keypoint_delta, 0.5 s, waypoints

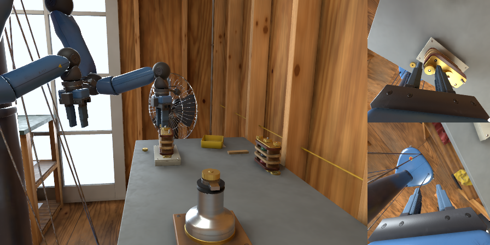R -374 194 941, 5 100 7, 95 -3 -31, 38. L -92 236 1140, 0 100 0, 54 0 -84, 34. Base. Camera 1227, 0 20 98, 100 0 0

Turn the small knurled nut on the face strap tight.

R500500500 L500500499524499552476499451 B500500500
